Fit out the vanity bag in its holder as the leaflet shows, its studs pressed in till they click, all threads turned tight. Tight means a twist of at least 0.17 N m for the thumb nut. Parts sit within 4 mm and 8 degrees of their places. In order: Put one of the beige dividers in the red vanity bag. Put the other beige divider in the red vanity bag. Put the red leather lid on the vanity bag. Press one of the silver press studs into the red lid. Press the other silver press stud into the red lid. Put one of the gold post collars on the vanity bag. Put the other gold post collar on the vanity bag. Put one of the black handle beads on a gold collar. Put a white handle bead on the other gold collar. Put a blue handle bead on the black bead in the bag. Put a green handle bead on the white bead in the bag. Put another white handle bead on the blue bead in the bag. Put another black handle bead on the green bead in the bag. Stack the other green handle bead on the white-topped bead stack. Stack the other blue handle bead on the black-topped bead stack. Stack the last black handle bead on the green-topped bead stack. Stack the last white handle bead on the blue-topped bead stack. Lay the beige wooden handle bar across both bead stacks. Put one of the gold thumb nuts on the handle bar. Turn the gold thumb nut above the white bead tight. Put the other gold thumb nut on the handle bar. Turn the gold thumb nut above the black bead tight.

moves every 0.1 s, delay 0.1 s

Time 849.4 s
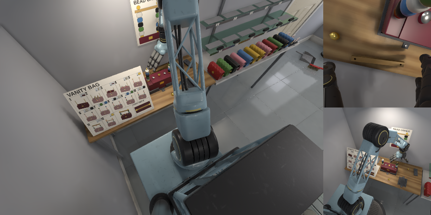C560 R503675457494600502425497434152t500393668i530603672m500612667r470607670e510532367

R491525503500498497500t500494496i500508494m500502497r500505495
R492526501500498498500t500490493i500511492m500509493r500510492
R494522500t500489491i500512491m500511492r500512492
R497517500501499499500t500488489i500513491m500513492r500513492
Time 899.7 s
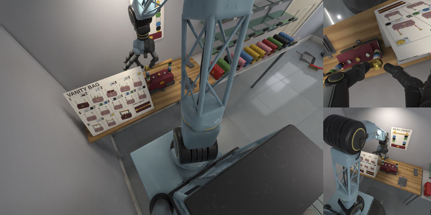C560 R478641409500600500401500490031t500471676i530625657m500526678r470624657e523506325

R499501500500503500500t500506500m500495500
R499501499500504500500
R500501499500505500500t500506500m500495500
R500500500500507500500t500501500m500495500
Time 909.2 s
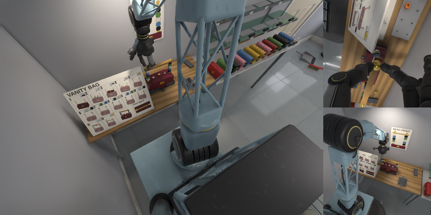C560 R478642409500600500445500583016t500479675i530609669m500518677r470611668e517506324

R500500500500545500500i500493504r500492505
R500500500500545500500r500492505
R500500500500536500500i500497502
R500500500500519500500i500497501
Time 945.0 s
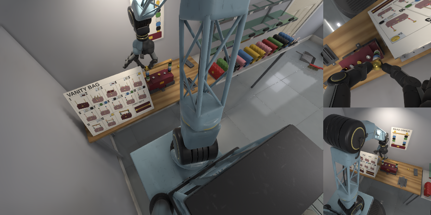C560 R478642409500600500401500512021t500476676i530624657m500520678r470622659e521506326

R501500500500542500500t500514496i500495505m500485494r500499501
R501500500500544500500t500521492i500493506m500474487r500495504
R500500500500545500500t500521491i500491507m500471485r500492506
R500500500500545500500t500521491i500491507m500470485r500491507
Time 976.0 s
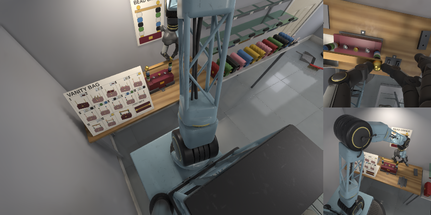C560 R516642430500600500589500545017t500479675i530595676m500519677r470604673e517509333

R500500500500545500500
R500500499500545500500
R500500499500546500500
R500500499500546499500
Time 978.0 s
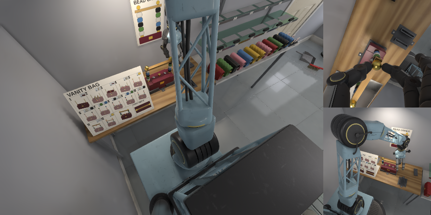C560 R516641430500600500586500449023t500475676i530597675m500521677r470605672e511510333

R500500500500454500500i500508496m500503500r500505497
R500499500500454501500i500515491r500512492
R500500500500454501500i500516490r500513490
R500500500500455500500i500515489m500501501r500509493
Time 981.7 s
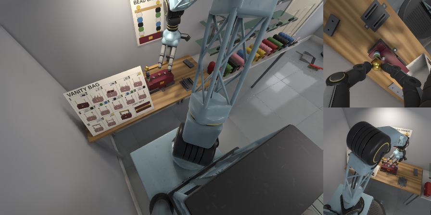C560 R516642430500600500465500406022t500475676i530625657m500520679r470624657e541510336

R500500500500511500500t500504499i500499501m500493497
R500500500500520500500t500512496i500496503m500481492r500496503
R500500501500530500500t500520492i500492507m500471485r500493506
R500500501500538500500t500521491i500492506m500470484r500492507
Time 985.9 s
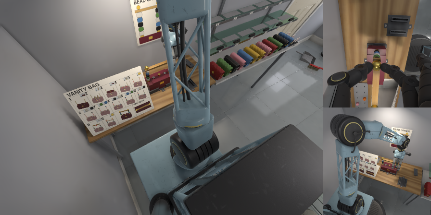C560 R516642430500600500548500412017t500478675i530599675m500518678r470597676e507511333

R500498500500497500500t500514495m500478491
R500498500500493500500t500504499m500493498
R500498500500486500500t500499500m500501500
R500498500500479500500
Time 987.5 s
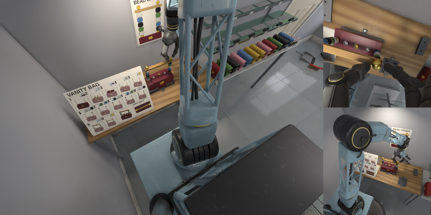C560 R516641430500600500560500580031t500472676i530624657m500526678r470619662e520509333

R500500500500454500500r500505496
R500500500500454500500e513499501
R500500500500455500500r500503497
R500500501500455501500
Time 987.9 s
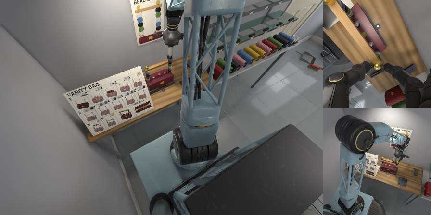C560 R516641430501600500505500600031t500472676i530625657m500526678r470624658e524509334

R499500500500454501500
R500499500500454500500
R500500500500455500500
R500500500500455500500
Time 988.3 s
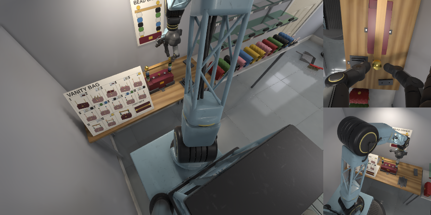C560 R516641430500600500436500577031t500472676i530625657m500526678r470625657e529509334

R500500499500455500500
R500500499500454500500
R500500500499454500500
R500500500500455500500
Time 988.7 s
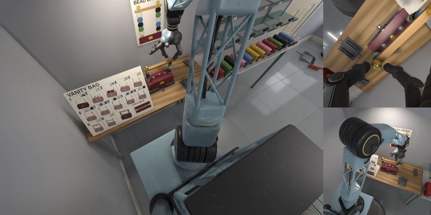C560 R516641430500600500402500520030t500472676i530625657m500526678r470625657e533509335

R500500500500455500500
R500500499500454500500
R500500500500454500500
R500500500500455500500
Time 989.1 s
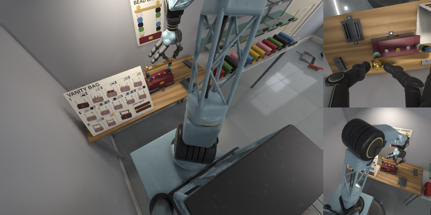C560 R515641430500600500411500454030t500472676i530625657m500526678r470625657e536509335

R501500499500455500500
R500500499500455500500
R500500500500456500500
R500499500500469500500
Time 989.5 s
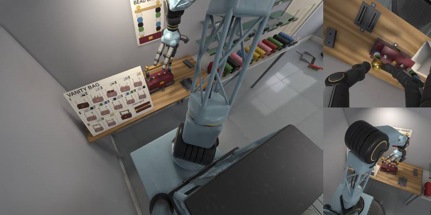C560 R516641430500600500457500410030t500472676i530624657m500526678r470625657e541510336

R500500500500487500500
R500500500
hold
Rt500502500m500499500
R500500500500501500500t500505500m500496500
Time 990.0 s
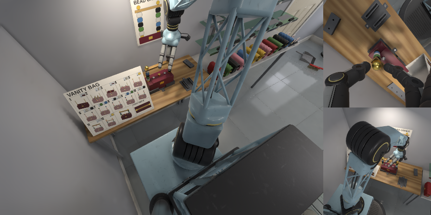C560 R516641430500600500468500405030t500472676i530624657m500526678r470625657e541510336

R500501500500502500500t500506500m500495500
R500501500500503500500t500506500
R500501500500504500500t500506500m500495500
R500501499500507500500t500500499m500495500
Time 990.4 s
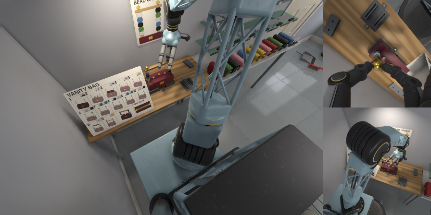C560 R516642430500600500465500406021t500477676i530624657m500521678r470625657e541510336

R499501499500511500500t500503499m500498499
R499501499500519500500t500511496i500498502m500487495r500496504
R500501500500527500500t500520492i500494505m500476489r500493506
R500500500500536500500t500523490i500491508m500471486r500493506
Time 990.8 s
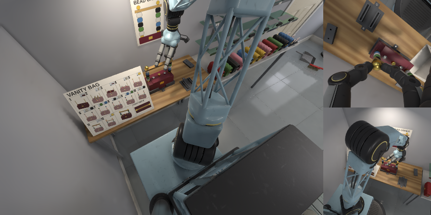C560 R515642430500600500446500416018t500478676i530624658m500519677r470623658e540510336

R499500500500543500500i500492507r500492506
R499500500500545500500t500521491i500492506m500471486r500492506
R500500500500545500500i500492506r500492506
R500500500500545500500r500492505
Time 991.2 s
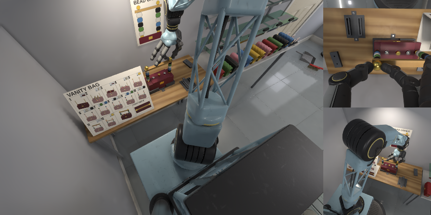C560 R515642430500600500407500462016t500479675i530612667m500519677r470614666e536510335

R500500500500545500500i500498501r500492505
R500500500500544500500r500492505
R500500501500544500500r500492505
R500500501500544500500i500497502r500493504
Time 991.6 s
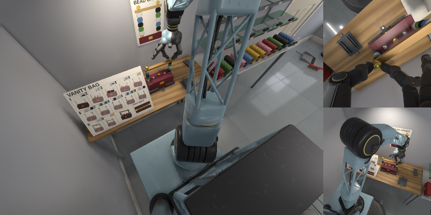C560 R515642430500600500406500534016t500480675i530608670m500519677r470603673e531509335

R500500501500544500500i500495503r500496502
R500500500500544500500
R500500500500545499500i500498501r500498500
R500500500500545499500i500498501
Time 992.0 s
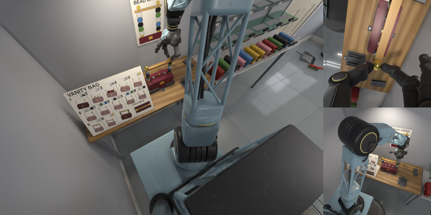C560 R515642430500600500439500579016t500480675i530604673m500519677r470599675e528509335

R501500500500544500500i500498501r500497501
R501500500500544500500
R501500500500544500500
R500500500500544500500i500498501r500498501
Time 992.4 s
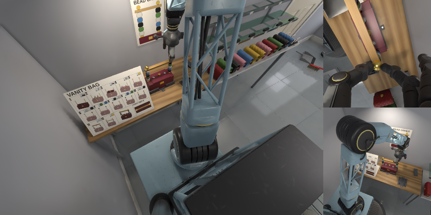C560 R516642430500600500508500600016t500480675i530602674m500519677r470596676e523509334

R500500500500544500500e495500499
R500500500500545499500
R501500500500545500500
R500500500500544500500i500498501
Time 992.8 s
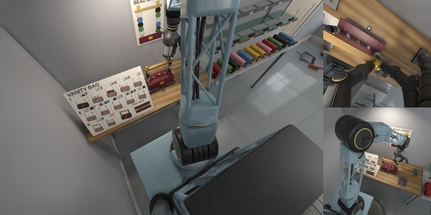C560 R516642430500600500567500574016t500480675i530600674m500519677r470595676e520509334

R501500499500544500500
R500500499500544500500
R500500499500544500500
R500500500500544500500
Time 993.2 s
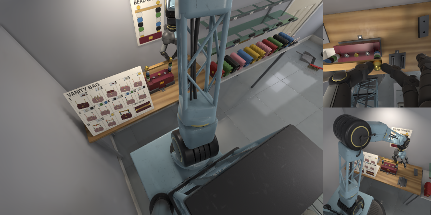C560 R516642430500600500596500527016t500480675i530599675m500519677r470595676e517509334

R500500499500545499500
R500500499500545499500
R500500499500546500500
R500500499500546500500
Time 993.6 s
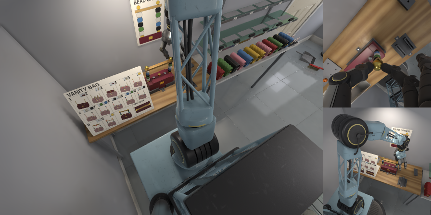C560 R516642430500600500589500454016t500480675i530599675m500519677r470595676e512510333

R500500499500546500500
R499500500500544500500
R499500500500529500500
R500500499500511500500
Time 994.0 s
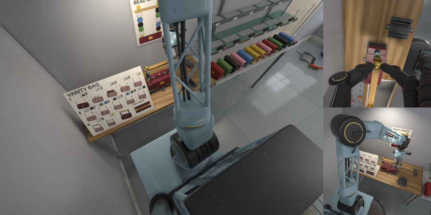C560 R516642430500600500551500414016t500480675i530599675m500519677r470595676e508511333

R500500499500502500500
hold
hold
hold
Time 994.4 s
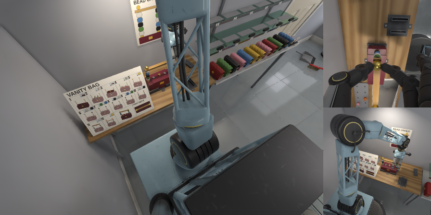C560 R516642430500600500547500412016t500480675i530599675m500519677r470595676e507511333

R500499499500496500500t500517494i500499500m500476490
R500499500500492500500t500506498m500490497
R500499500500486500500t500499500i500501500m500500501
R500499500500478500500i500501500m500501500
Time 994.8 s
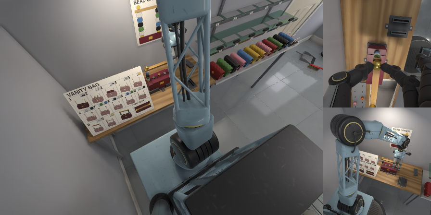C560 R516642430500600500554500416017t500479676i530598675m500519678r470595676e507511333

R500499499500468500500
R500499500500459500500t500500499m500501499
R501500500500455500500t500498499m500502499
R501500500500454500500t500494500i500507496m500505500r500509496
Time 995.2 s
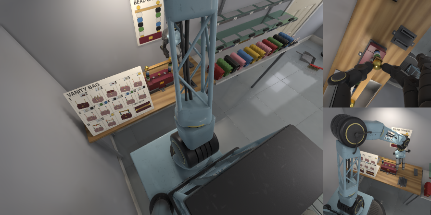C560 R516642430500600500588500452021t500477676i530599675m500521678r470595676e511510333

R500500500500454500500t500493500i500514492r500518490
R500500500500454500500t500495501i500519488r500523486
R500500501500455500500t500498500i500516488r500519487
R500500500500455501500i500512490r500513490
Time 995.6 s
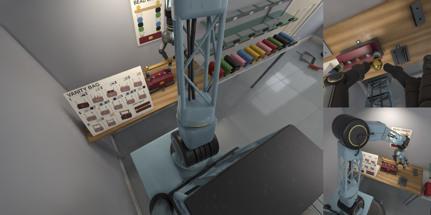C560 R516642430501600500597499525031t500471676i530616665m500525678r470616664e516509333

R500499500499454501500t500501500i500509492r500507494
R501500500499454500500i500509492r500504496
R500500501500454500500i500508493r500503498
R499500500500455500500i500505496
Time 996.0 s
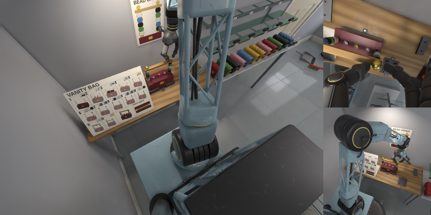C560 R516642430500600500560500580030t500472676i530622660m500525678r470624658e520509334

R500500500500455500500
R500500500500455500500
R500500500500454500500
R500500500500454500500
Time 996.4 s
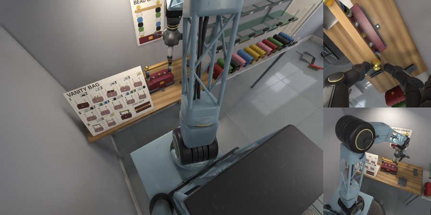C560 R516642430500600500497500600030t500472676i530625657m500525678r470625657e524509334

R500500500500454500500
R500500500499455500500e513500502
R500499499499455500500
R500500500500455501500
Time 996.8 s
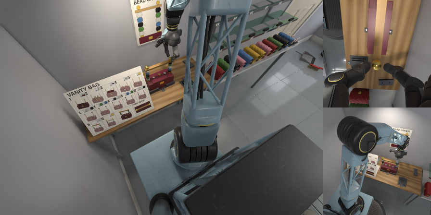C560 R516642430501600500442500582030t500472676i530625657m500525678r470625657e527509334

R499500500500454501500
R500500500500454500500
R500500500500455500500
R500500499500455500500
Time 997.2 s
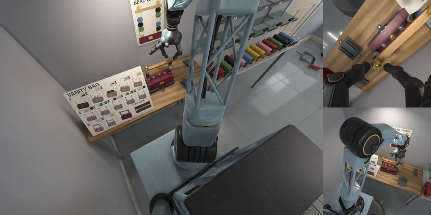C560 R515642430500600500404500528030t500472676i530625657m500525678r470625657e531509335

R500500499500454500500
R500500500500454500500
R500500500500455500500
R500500500500455500500
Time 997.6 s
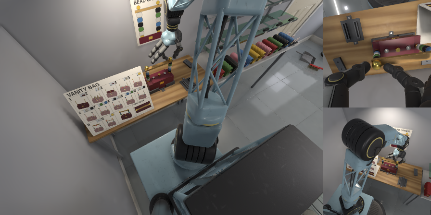C560 R515642430500600500411500455030t500472676i530625657m500526678r470625657e536509335

R501500499500454500500
R500500500499454500500
R500500500500456500500
R500500500500470500500
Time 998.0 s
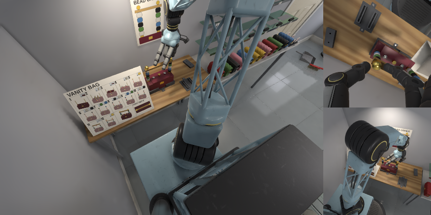C560 R515642430500600500458500409030t500472676i530625657m500526678r470625657e541510336

R500500499500487500500
hold
R500500500
Rt500501500
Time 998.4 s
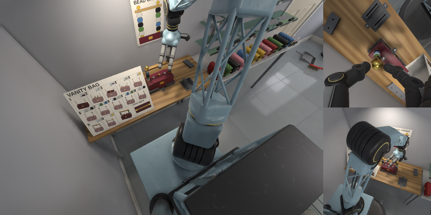C560 R516642430500600500469500405030t500472676i530625657m500526678r470625657e542510336

R500500500500501500500t500504500m500497500
R500501500500502500500t500505500m500496500
R501501500500504500500t500505500
R501501500500505500500t500505500m500496500
R500500500500507500500t500505500m500496500
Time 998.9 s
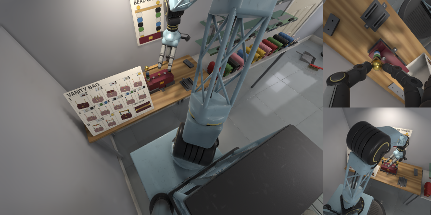C560 R516642430500600500465500406022t500476676i530625657m500522678r470625657e541510336

R500500499500510500500t500499500
R500500499500518500500t500505498i500498502m500493498r500498501
R500500499500528500500t500513494i500495505m500481492r500495504
R499500500500537500500t500521491i500493506m500472486r500493506
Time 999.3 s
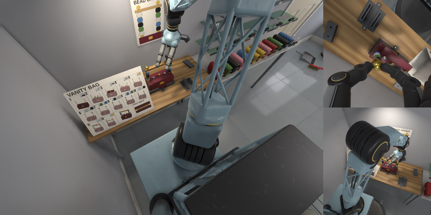C560 R516642430500600500451500413020t500477676i530625657m500520678r470624658e540510336

R499500501500542500500t500521491i500492507m500472486r500492506
R499500501500545500500i500492506m500472487r500492506
R500500500500545500500i500492506r500492506
R500499500500545500500i500492506r500492505
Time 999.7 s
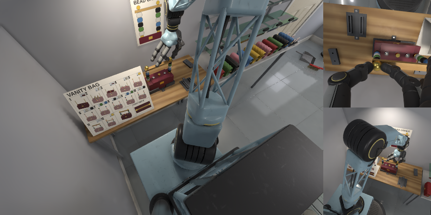C560 R516642430500600500411500455016t500479675i530616664m500519677r470615664e536510336

R500500500500544500500i500492505r500492505
R500500501500544499500r500492505
R500499500500544499500i500497502r500492505
R501500500500545500500i500495503r500492505
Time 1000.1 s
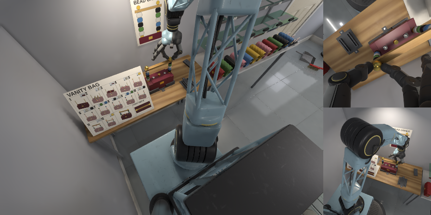C560 R515642430500600500402500519016t500479675i530606671m500519677r470606670e532509335

R501500500500545500500i500495503r500493504
R501500500500544500500i500497501
R500500500500544500500i500498501
R500499500500544500500i500498501
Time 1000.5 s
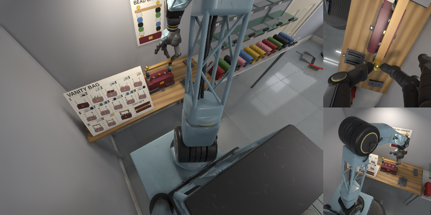C560 R516642430500600500433500574016t500479675i530602674m500519677r470598675e528509335

R501500500500544499500i500496502r500499500
R501500500500544499500
R501500500500545500500
R501500500500545500500i500498501r500498500
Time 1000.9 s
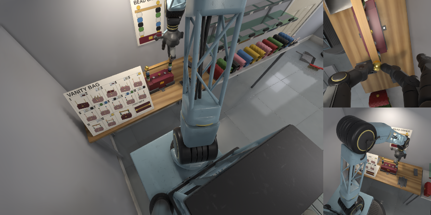C560 R516642430500600500492500600016t500479675i530599675m500519677r470596676e524509334

R501500500500544500500
R501500500500544499500
R501500499500544500500
R501500499500544500500e495500499
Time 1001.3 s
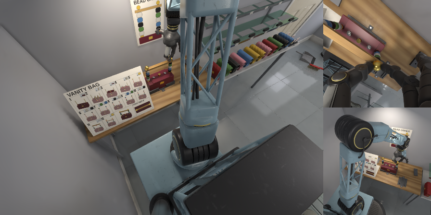C560 R516642430500600500554500584016t500479675i530597676m500519677r470594676e520509334

R501500499500545500500
R501500500500545500500
R500500500500544500500
R500500499500544500500
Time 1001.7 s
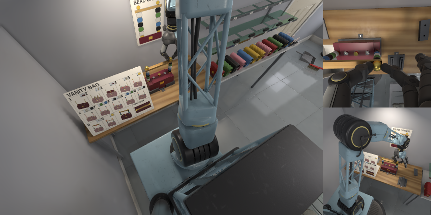C560 R516642430500600500597500526016t500479675i530597676m500519677r470594676e516510334

R500500499500544500500
R500500499500545499500
R500500499500546499500
R499500499500546500500
